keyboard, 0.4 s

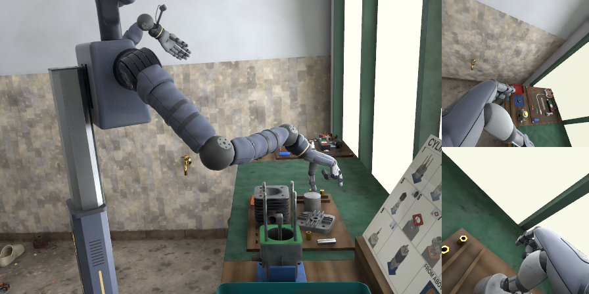R 322 483 1225, 13 98 -11, 99 -14 -2, 48, tips 15 4 125, 15 90 126, 6 44 74, -10 40 66, -21 39 59. L -158 21 1869, 82 54 -17, 1 -32 -95, 96, tips 15 12 123, 21 -106 124, 4 -106 125, -13 -107 122, -28 -104 102. Base. Camera 576, -2 26 97, 100 7 0

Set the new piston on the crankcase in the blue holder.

R> a5 r1 s1
